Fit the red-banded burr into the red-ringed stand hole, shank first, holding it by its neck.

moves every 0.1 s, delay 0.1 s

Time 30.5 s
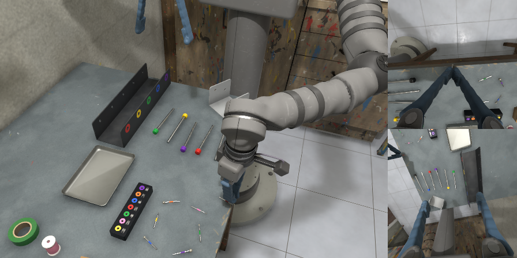C544 R480597435500600500408500540124e412550480 L523667359499600501445500416000e598600397

L498515501
L500512501
L502508500500498500500
L502505499500496500500
L504505498500494500500
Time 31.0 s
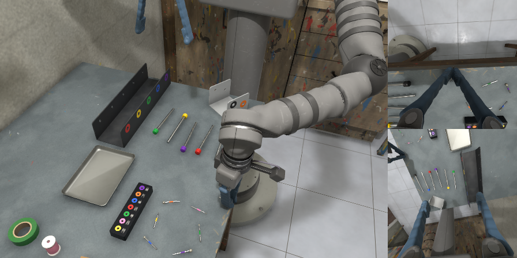C544 R481597435500600500408500540124e412550480 L522672360499600501447500415000e597602398

L505505498500492500500
L507505497500492500500
L508505497500492499500
L509504497500492499500
L510504497500492499500
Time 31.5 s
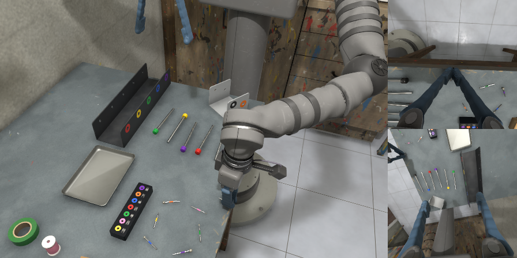C544 R480597435500600500408500540124e412550480 L523672359498600501456500410000e598602398

L508502498
L506501499
L503498500
L502496500500500500504
L501495500502500505500
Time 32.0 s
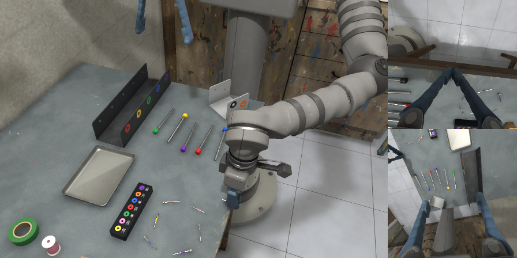C544 R481597435500600500408500540124e412550480 L525672359498600501461500408000e600602398

L501495499504500510500
L502498499507500516500
L502499499508500519500
L502501499509500521500
L502501499509500522500
